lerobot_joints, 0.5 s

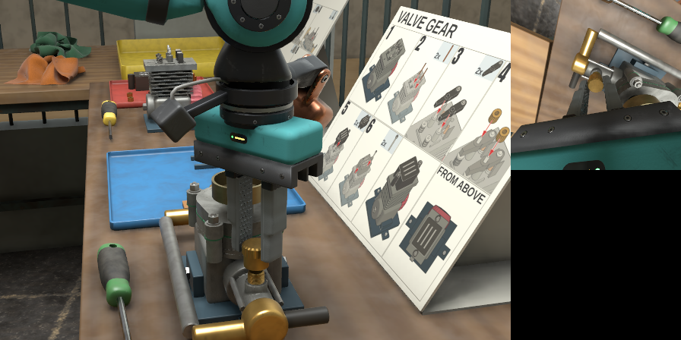R joints 9 -14 117 0 77 -48, 504 -70 102, 0 0 -100, -63 78 0, 24. Camera 395 -604 373, 18 92 -35, 98 -20 0
{"j1.pos": 8.9, "j2.pos": -13.8, "j3.pos": 117.0, "j4.pos": 0.0, "j5.pos": 76.6, "j6.pos": -47.9, "grip.pos": 22}

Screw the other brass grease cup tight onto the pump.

{"j1.pos": 8.8, "j2.pos": -13.6, "j3.pos": 118.4, "j4.pos": 0.0, "j5.pos": 75.1, "j6.pos": -47.8, "grip.pos": 0}
